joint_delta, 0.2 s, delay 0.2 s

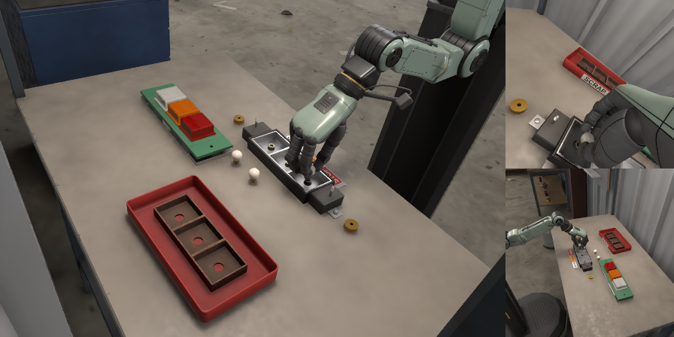R joints 13 -14 123 -1 -72 2, 469 -73 57, 0 0 -100, 97 -26 0, 14, tips 20 40 149, 30 72 149, 8 74 150, -14 52 67. Torso joints 761. Base. Camera 1070 214 597, -61 -44 -65, -65 75 10

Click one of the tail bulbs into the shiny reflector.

R499498496499505501486t501511497i499495499m500494498r500500500 B500500500
